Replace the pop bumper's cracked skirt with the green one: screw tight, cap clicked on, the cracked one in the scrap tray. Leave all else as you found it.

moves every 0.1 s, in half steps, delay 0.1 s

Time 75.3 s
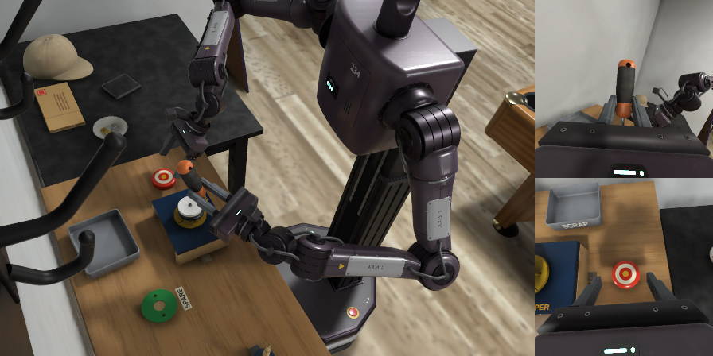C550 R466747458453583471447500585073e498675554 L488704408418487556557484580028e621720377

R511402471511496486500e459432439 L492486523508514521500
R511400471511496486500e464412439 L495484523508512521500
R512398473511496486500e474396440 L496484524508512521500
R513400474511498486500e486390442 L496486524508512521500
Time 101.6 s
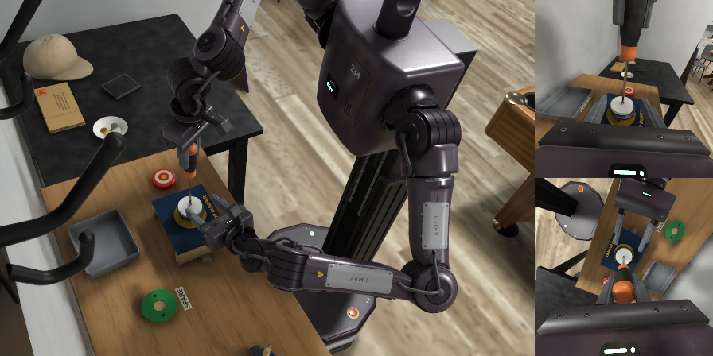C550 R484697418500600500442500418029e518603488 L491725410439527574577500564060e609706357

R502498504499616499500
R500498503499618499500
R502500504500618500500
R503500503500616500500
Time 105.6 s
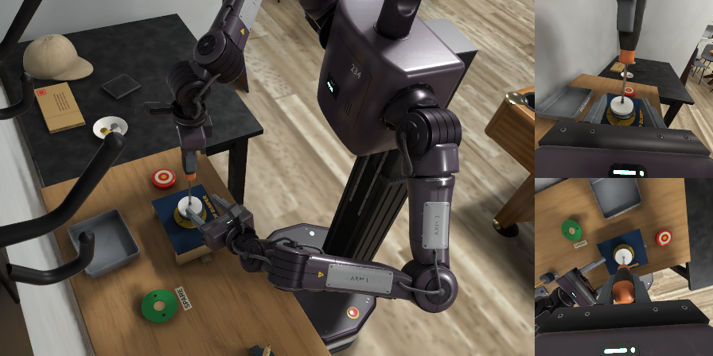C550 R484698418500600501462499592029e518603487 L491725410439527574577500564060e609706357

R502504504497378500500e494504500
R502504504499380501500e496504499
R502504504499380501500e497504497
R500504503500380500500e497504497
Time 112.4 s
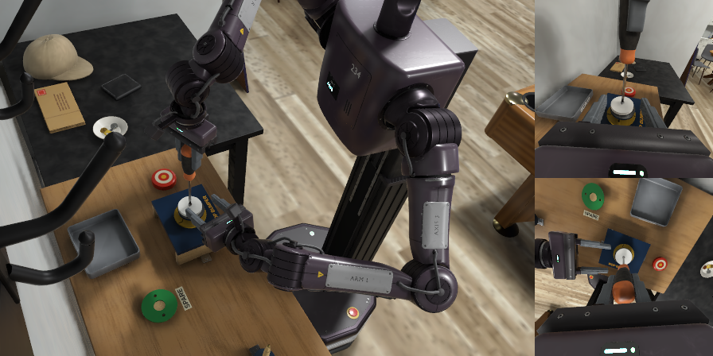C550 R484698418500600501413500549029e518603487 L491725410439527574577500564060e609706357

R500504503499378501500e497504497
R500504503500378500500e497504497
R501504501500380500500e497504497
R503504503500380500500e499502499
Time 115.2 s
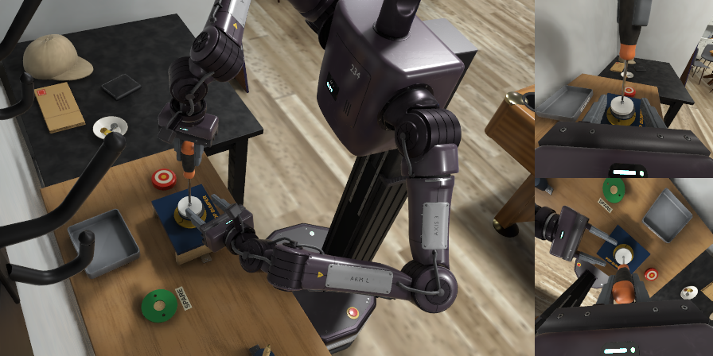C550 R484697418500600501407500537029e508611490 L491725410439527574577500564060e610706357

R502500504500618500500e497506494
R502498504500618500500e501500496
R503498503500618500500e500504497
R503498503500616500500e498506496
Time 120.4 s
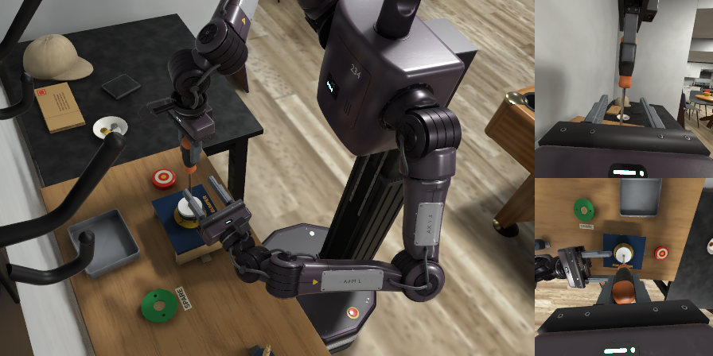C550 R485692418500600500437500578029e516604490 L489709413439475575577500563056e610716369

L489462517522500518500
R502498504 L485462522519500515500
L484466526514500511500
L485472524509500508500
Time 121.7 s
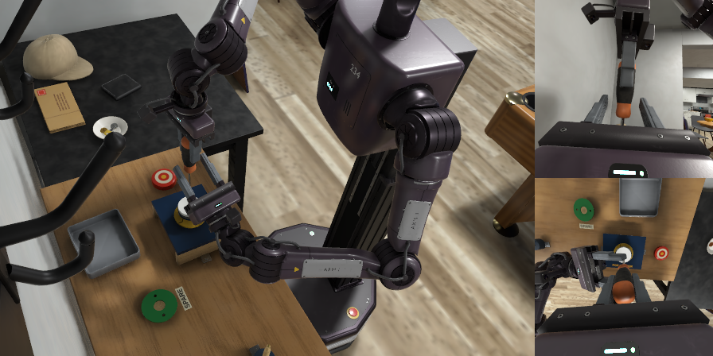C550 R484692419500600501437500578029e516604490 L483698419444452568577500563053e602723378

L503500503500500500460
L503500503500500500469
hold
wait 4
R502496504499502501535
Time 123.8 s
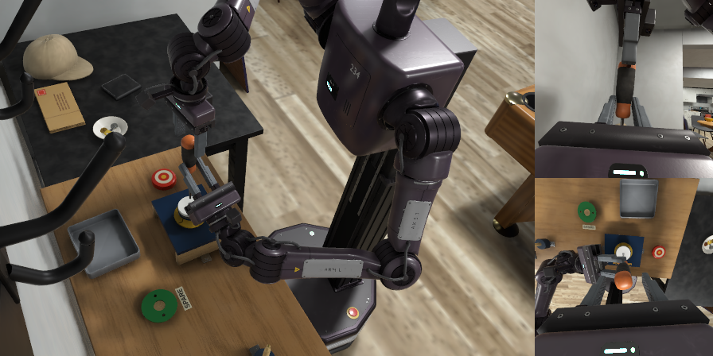C550 R484682419500600500437500578064e520600490 L483698419444453568577500564028e603723378

R500462514494494503526 L509512479492488476500e537500505
R499488518492488503500 L511514474489484473500
R496514524487484505500 L512516473489482471500
R495534528483482506500 L513516471489482471500
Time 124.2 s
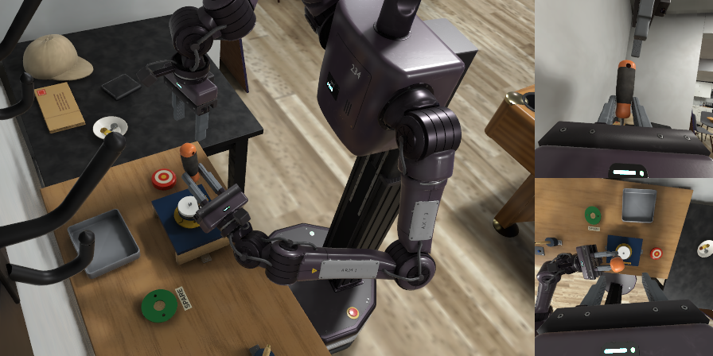C550 R484674420498600496433502574064e522596496 L485701414431467564570492571028e611722379

R495542531482482508500 L512516470489482471500
R495544531482480508500 L513518471491484472500
R498544528482480508500 L515518470491484472500
R498542526482482508500 L515516470488482472500
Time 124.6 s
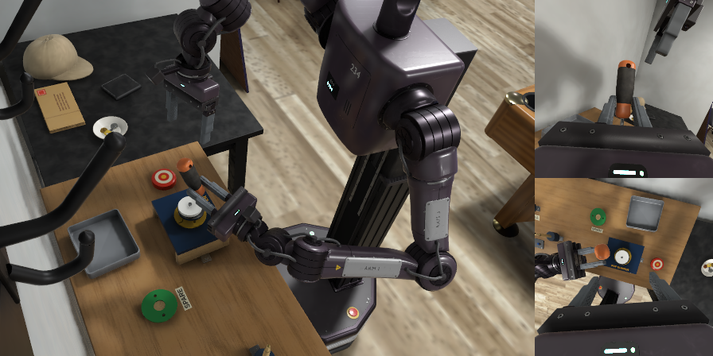C550 R483683426495598482423507563090e514598511 L488705407418489556557483580028e621719377

R498542528483482506500 L516518468488482472500
R498542531483480506500 L518520470491484472500
R497542530482480508500e472538562 L516528471489484471500
R497542530482480508500e469550564 L515536470489482471500
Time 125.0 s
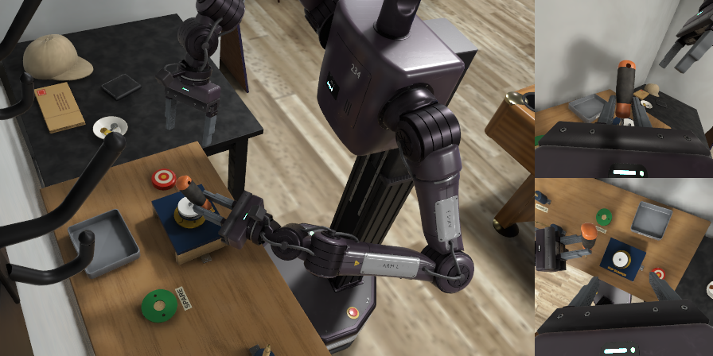C550 R482692432493595469414511550090e509603525 L491709400411511545542479588028e627715373

R497544530482480508500e469558564 L516542468489482471500
R498542528482482508500e473560563 L518546470489482471500
R499540530483482506500e479564563 L519548468489482471500
R499542530483480506500e485568563 L520548470489482471500
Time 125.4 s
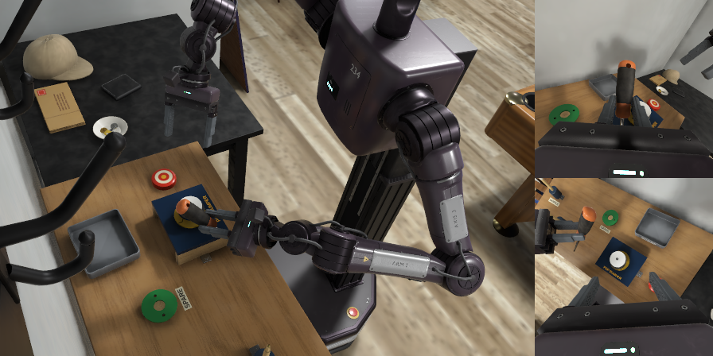C550 R481702438494589455407511535090e503615539 L495719392411535531524479595028e630711370

R499542527482480508500e490568560 L520546470489482471500
R499542524482480508500e494568555 L520546470489484471500
R500542517482480508500e495568543 L522548468489484471500
R501542501483482509500e494562527 L522548468489482471500
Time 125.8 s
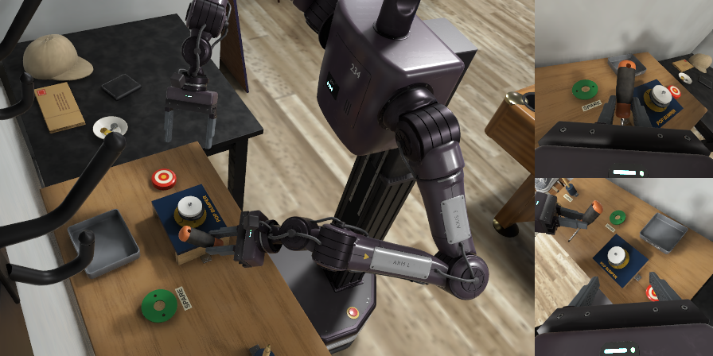C550 R480711443497582443402510519090e500630553 L499729385419556516507483598028e629708366

R505544483483482509500e486560506 L522548468489482471500
R508546469483480506500 L522546468491484472500
R507546460483480506500 L519548471491484472500
R509546456482480508500 L516556477491484475500e460516501
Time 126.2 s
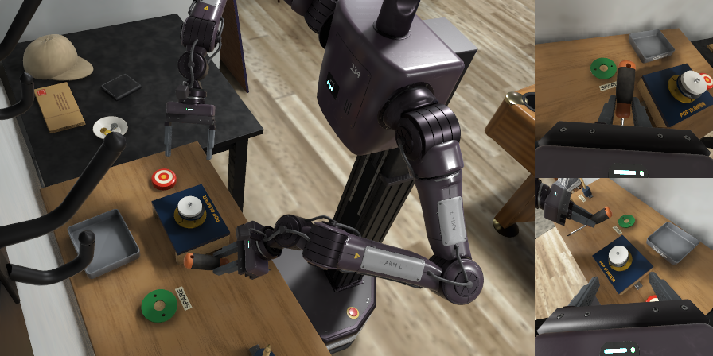C550 R481721440502574432400506503090e498642555 L503740378432573501491490599028e624707362

R510540460483484506500 L512556487492488479500e468522511
R509530470487488505500 L508552497494490483500
R507518481492490503500 L507538501495494487500
R504508493494494503500 L504522501497496494500
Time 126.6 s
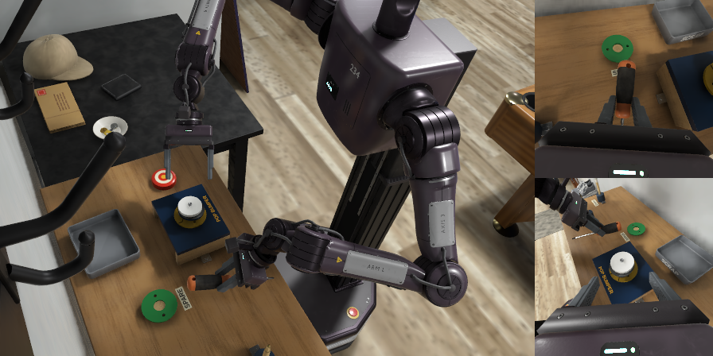C550 R482730431508566425400501490090e494649549 L505753375445583490480499598028e617710363

R503502497 L503508500
L503502503
hold
hold
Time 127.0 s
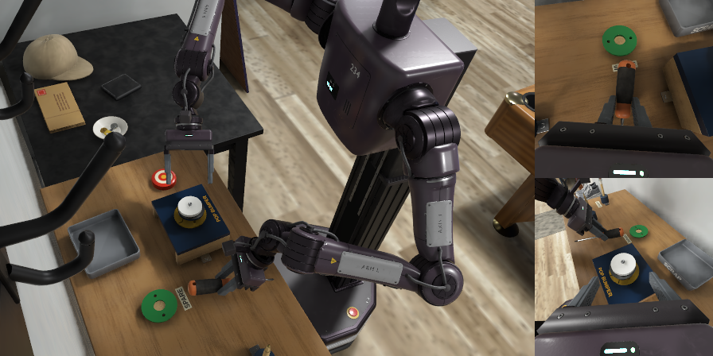C550 R483732430509564424401500488090e493650548 L506756375448585488479500598028e616711364

hold
hold
hold
R503498500
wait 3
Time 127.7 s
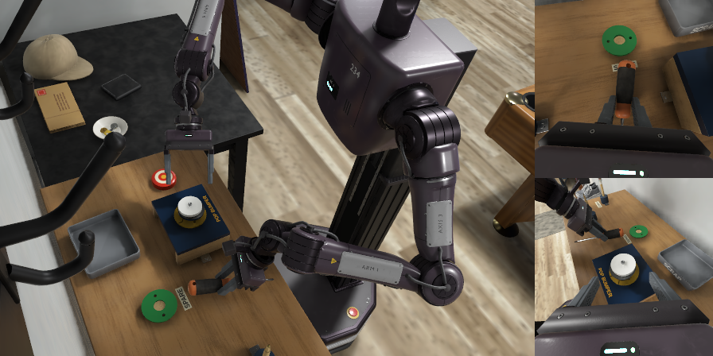C550 R483732430509564424401500488090e493650548 L506756375448584488479500598028e616711364

R503502497500500500494 L501502501
R504508490 L501506501
R505518477 L503514500
R506526467 L503522500
R506528464 L503522500
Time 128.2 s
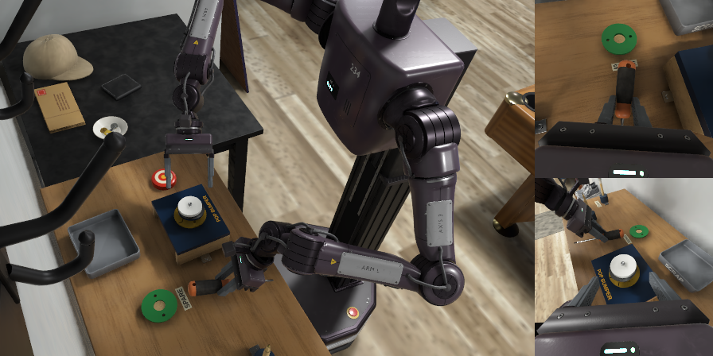C550 R483734427509564424401500488090e491651545 L506758375448585488479500598028e617711363

R508528466 L501516501
R506526467 L501508501500500500500
R505522472 L501504501
R505516483
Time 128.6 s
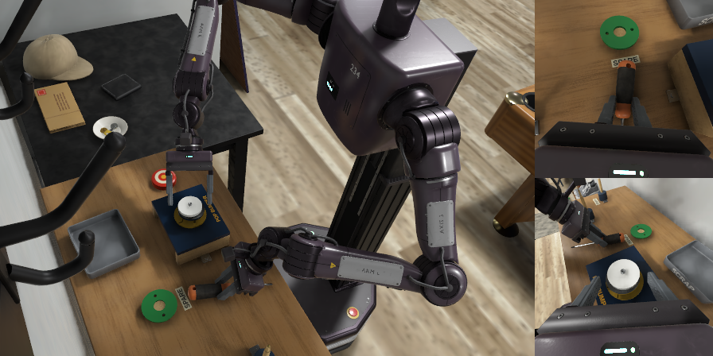C550 R484741419509564424401500488084e489656536 L506762375448585488479500598028e618710363

R503508491
hold
hold
R501498501500500500460 L501500501500500500532
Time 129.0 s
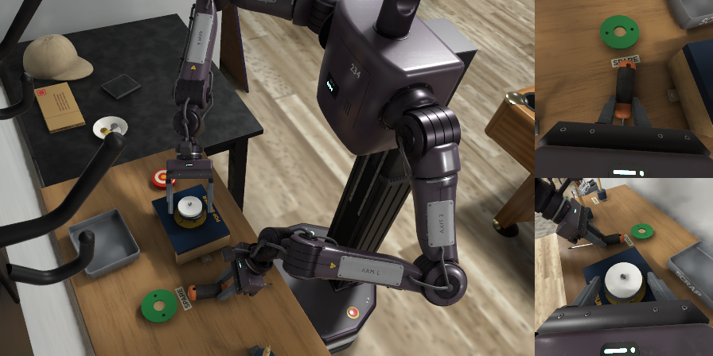C550 R485743416509564424401500488084e488657533 L506762375448585488479500598028e618710363

R501498501500500500460
R501498501500500500460
R501500501500500500460
R501500501500500500460
R501500501500500500490
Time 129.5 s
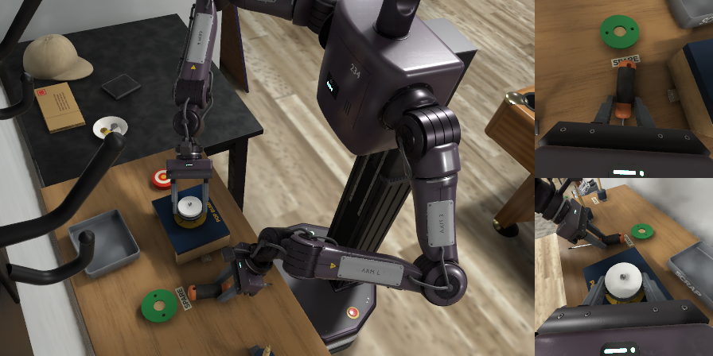C550 R485743416509564424401500488060e488657533 L506762375448585489479500598044e618710363

R503500503500500500490
R503500503500500500490
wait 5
R501498501 L503498503
R501494501 L503494503
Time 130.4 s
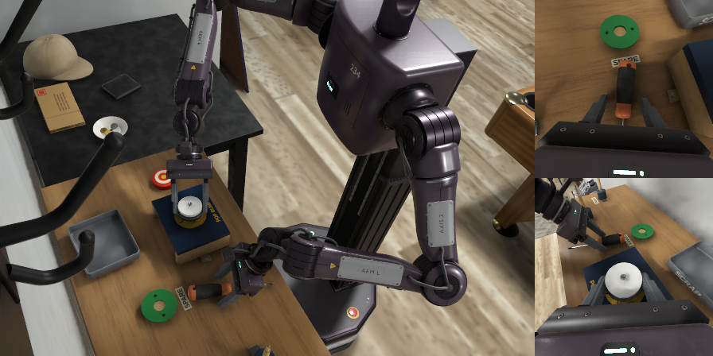C550 R485743416509564424401500488060e488657533 L506762375448585489479500598060e618710363

R501484501 L507484501
R501470501 L511474503
R501456501 L517464505
R501444501e503468508 L519456507e493504502
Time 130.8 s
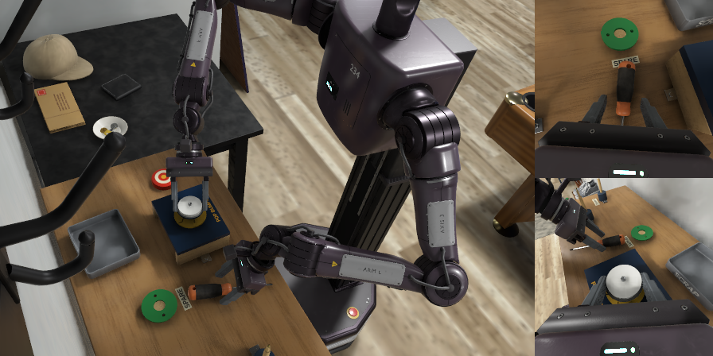C550 R485740416510564424401500488060e488656534 L507759375448585489479500598060e619710363

R500438503 L519452507e487506502
R500440508 L519454507e484500496
R495450526 L516454509e478486482
R487464546 L510454518500502500540e471476470
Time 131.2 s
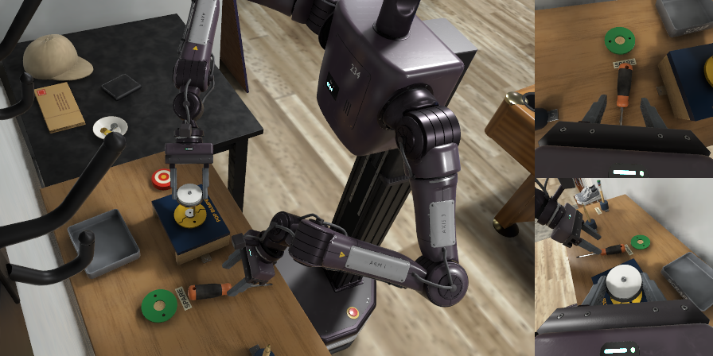C550 R484728417509564424401500488060e489649537 L511749376448585488479500598060e618710362

R479478571 L499460533500506500500e458472466
R474488588 L487468546500508500500e444476469
R474492594 L479474557500510500500e433482478
R473492593e539510570 L472478564500512500500e425488486
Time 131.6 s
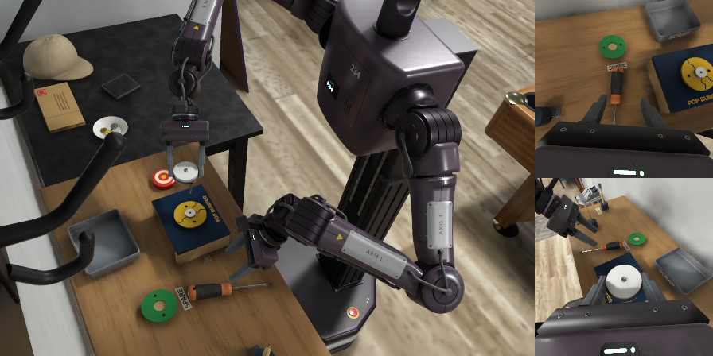C550 R480722431509564424401500488060e495646550 L510741382447584490482500598067e610704356

R473490593e543518568 L468480569500512500500e416490492
R473494595 L467480573501512501500e414480492
R474492594 L468480572500514503500e416468492
R474492591e544516547 L468480569500514503500e418464496
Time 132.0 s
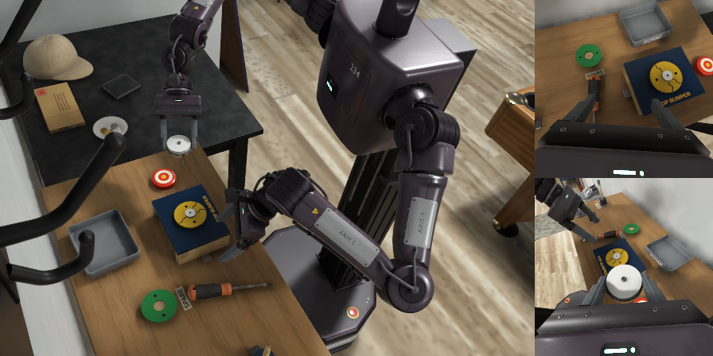C550 R474721451509564424401500488060e505648566 L503737397446584495491500600100e593701353

R475492584e538518539 L469480567501512501500e418464502
R479494571 L471482566500512500500e422466509
R487494546 L476484554500510500500e437470512
R495496523 L483488539501508501500e458476510
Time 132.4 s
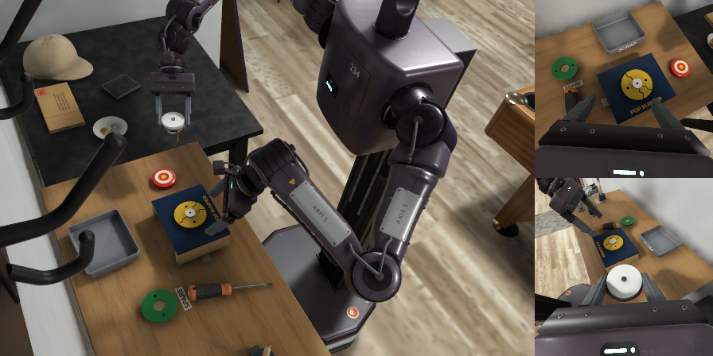C550 R468720470510564424401500488060e514651576 L496733412445583500501500600100e575693353

L492492523e476482502
L499496510e486486500
R504498498 Le493492499
L503498500
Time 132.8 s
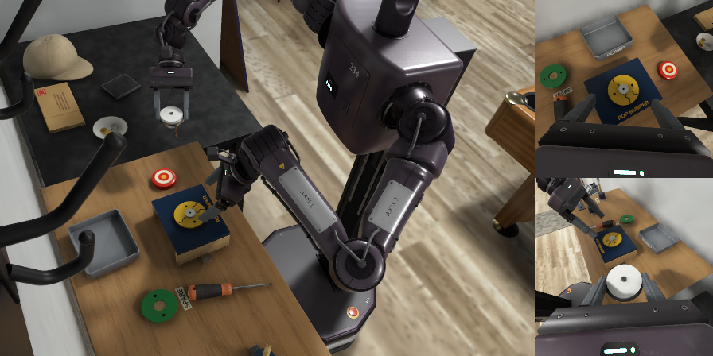C550 R467719473510564424401500488060e515651577 L493731418445583502504500600100e568688354

hold
hold
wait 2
R503498497
R504498496 L504498496
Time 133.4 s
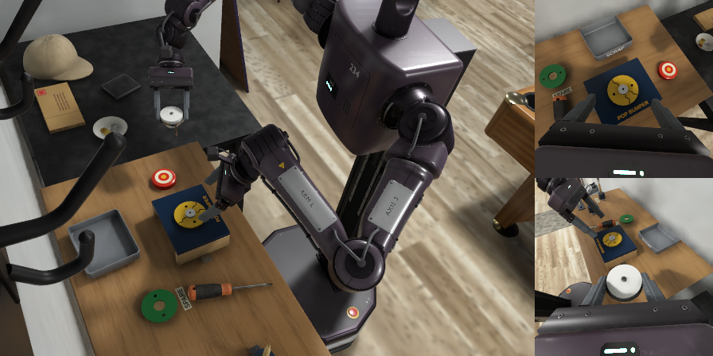C550 R467719473510564424401500488060e515652577 L493731418445583502504500600100e568688354

hold
hold
hold
L500504500500500500496
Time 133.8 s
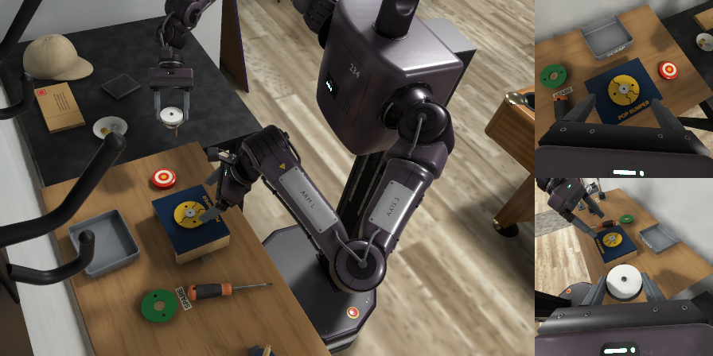C550 R467719472510564424401500488060e515652577 L493731417445583502504500600100e569688354

L494512500e500494497
L484526499e498490496
L474538498
L474540498
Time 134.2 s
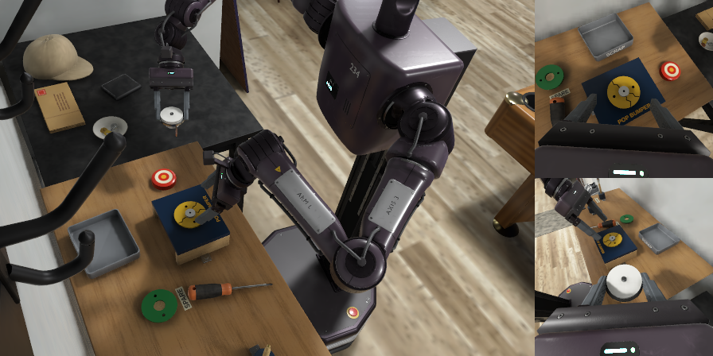C550 R467720472510564424401500488060e515652577 L490736417445583502504500600096e568687354

L477536498
L479534499
L480532501
L489522500
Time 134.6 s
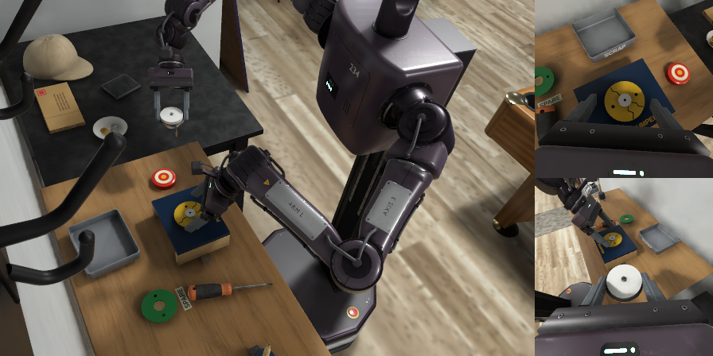C550 R467719472510564424401500488060e515652577 L484744417445583502504500600096e569690355

L494510500
L500502500
hold
hold
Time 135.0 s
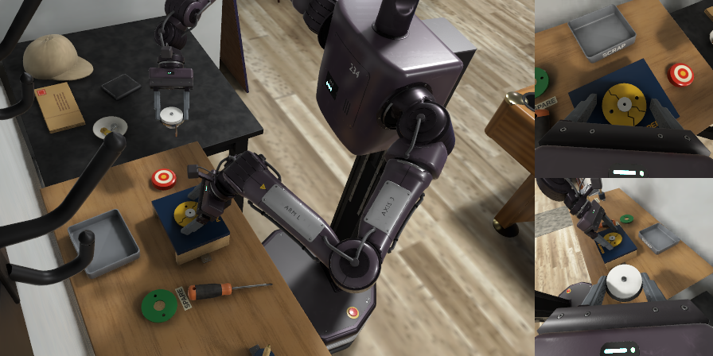C550 R467719472510564424401500488060e515652577 L483746418445583502504500600096e568691356

L501498499500500500460
L501500499500500500460
L503500500500500500460
hold
hold
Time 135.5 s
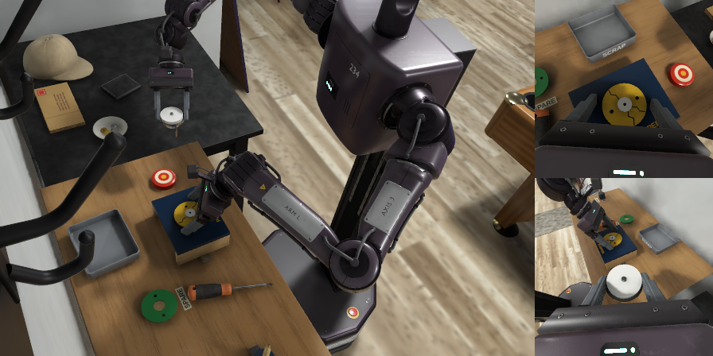C550 R467719472510564424401500488060e515652577 L482747418445583502504500600096e568691356

L501498499500500500460
L501498499500500500490
L503498497500500503490
L503498497500500503490
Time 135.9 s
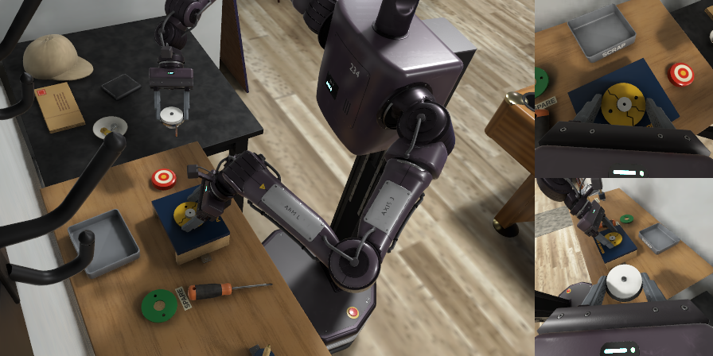C550 R467719472510564424401500488060e515652577 L483747418445583502504500600079e568691356

L503498497500498500500
hold
L501498499500500500500
hold
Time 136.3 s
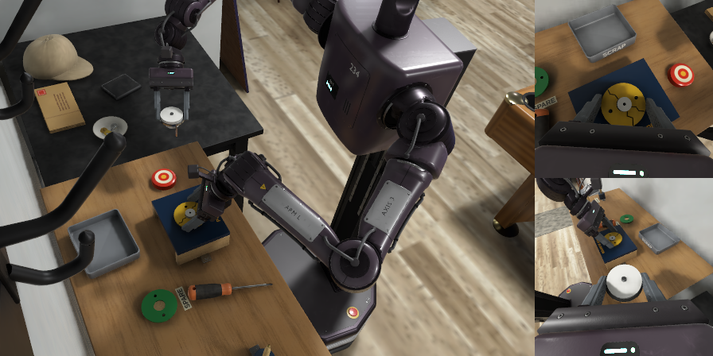C550 R467719472510564424401500488060e515652577 L483747418445583502504500600079e569691356

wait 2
L503496497
L503490497
L503478497
L501466499
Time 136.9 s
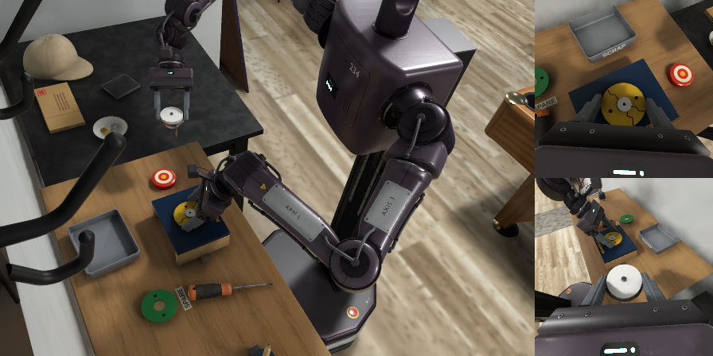C550 R467719472510564424401500488060e515652577 L483746418445583502504500600079e568691356

L498460496
L493460496500496500500
L470470491500488500500
L446484484500480500500
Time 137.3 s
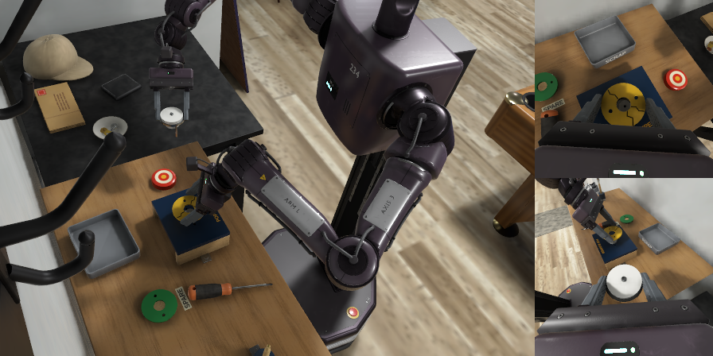C550 R467719472510564424401500488060e515652577 L481738417444583502503500600079e566688356

L423496477500474500500
L410504470500470500500
L406506468499468501500
L407508467499466501500
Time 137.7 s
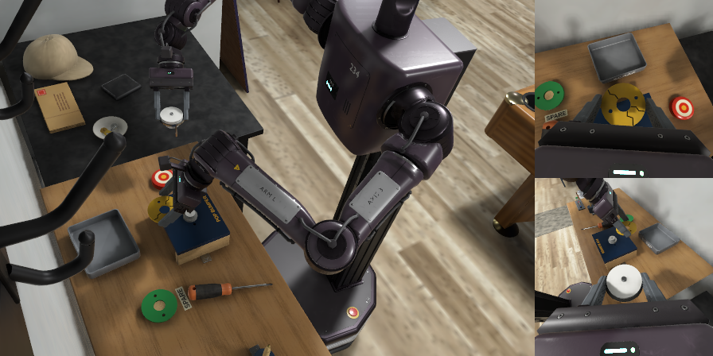C550 R467720472510564424401500488060e515652577 L465737412446584491484500599079e555687364

L413512470499468501500
L419516472500472503500
L429526476500478503500
L440534479500482503500
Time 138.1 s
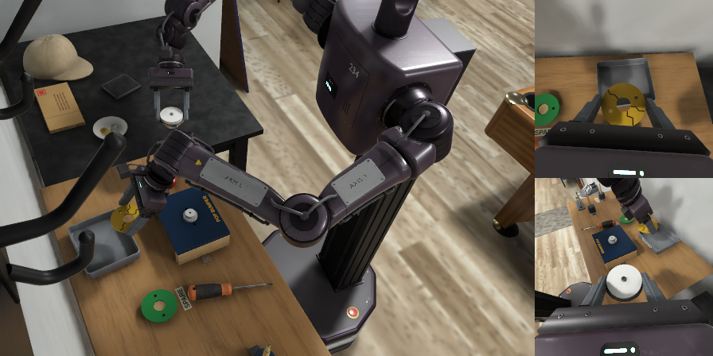C550 R467719472510564424401500488060e515652577 L445740406449583478461500592079e543683376

L451534481499486501500
L461528485500490500500
L477520492501494501500
L491510495500496503500
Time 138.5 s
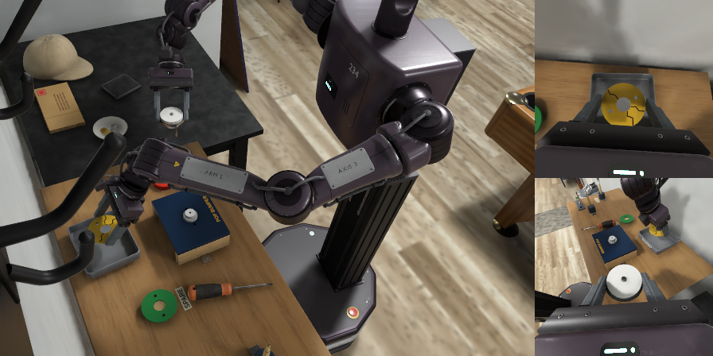C550 R467719472510564424401500488060e515652577 L433748402452584473451501587079e537681387

hold
L503498497
hold
hold
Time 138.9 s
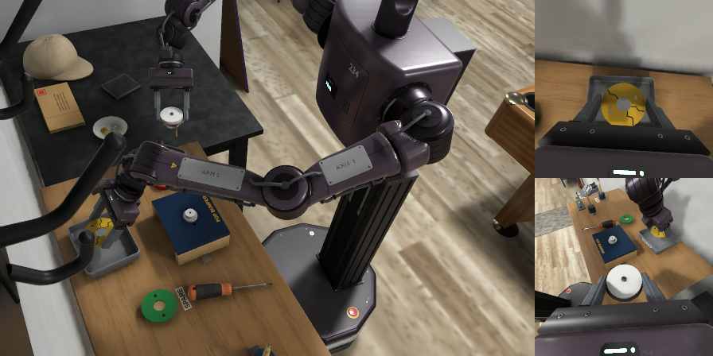C550 R467719472510564424401500488060e515652577 L432749402452583472450500586079e536682389

hold
hold
L506496500
hold
hold
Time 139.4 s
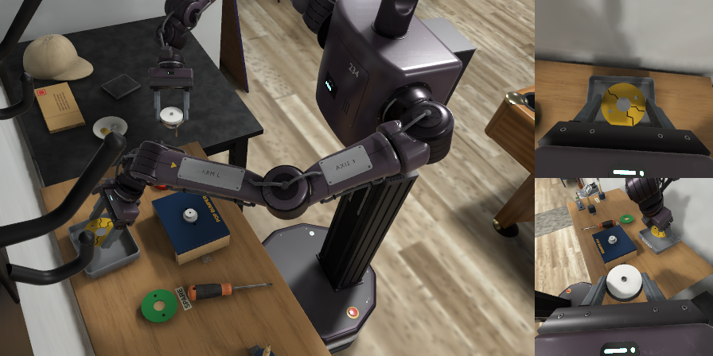C550 R467719472510564424401500488060e515652577 L432749402452583472450500586079e536681389

hold
L503506500500502500500
L503514500500504500500
L504528498500504500500
L506540497
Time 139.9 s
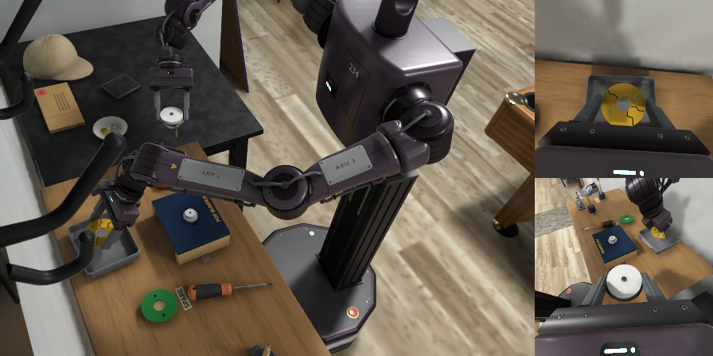C550 R467719472510564424401500488060e515652577 L431751402452583473451500587079e536682389

L504542498500502500500
L503534500
L503520500
L504508498501500501510
